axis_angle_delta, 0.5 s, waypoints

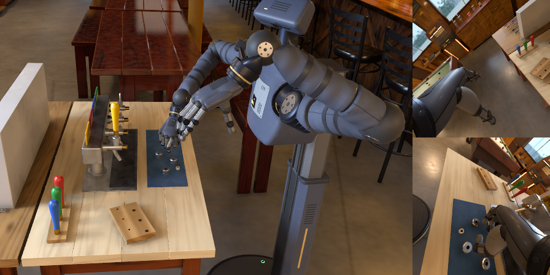R 374 -251 81, 0 0 -100, 56 83 0, 14, tips 17 26 106, 17 67 108, 6 43 74, -10 40 66, -21 39 59. L 402 440 528, 0 0 -100, -100 0 0, 96, tips 15 12 123, 21 -106 124, 4 -106 125, -13 -107 122, -28 -104 102. Base. Camera 609 1285 969, -21 -86 -47, -98 20 6

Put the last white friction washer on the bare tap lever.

right position: -2.0 1.7 -5.4; rotation: 0.01 0.03 1.00 3.9; gripper: 1.4; thumb: 0.0 0.1 0.1; index: 0.0 0.0 0.0; middle: 0.0 0.0 0.0; ring: 0.0 0.0 0.0; little: 0.0 0.0 -0.1
left position: 0.0 0.0 0.0
base: 0.0 0.0 0.0
